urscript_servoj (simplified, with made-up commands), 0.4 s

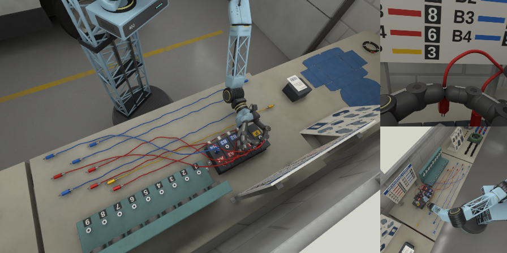R joints -29 82 -35 91 -122 55 -79, 940 -130 148, 81 -58 -2, -58 -81 1, 0, tips 0 -11 160, 30 95 175, 0 12 160, -30 96 176. Torso joints 726. Base. Camera 796 -588 907, -19 40 -89, 84 54 6
servoj([-0.5097, 1.4332, -0.6182, 1.5868, -2.1257, 0.9538, -1.3808])
rq_move(255)
set_thumb([0.000, -0.011, 0.160])
set_index([0.030, 0.095, 0.175])
set_middle([0.000, 0.012, 0.160])
set_ring([-0.030, 0.096, 0.176])
set_torso([0.726])
set_base([0.000, 0.000, 0.0000])

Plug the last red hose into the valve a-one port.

servoj([-0.5081, 1.4363, -0.6174, 1.5845, -2.1277, 0.9528, -1.3788])
set_thumb([0.000, 0.002, 0.151])
set_index([0.030, 0.090, 0.178])
set_middle([0.000, -0.005, 0.150])
set_ring([-0.030, 0.090, 0.178])
set_base([0.000, 0.000, -0.0003])
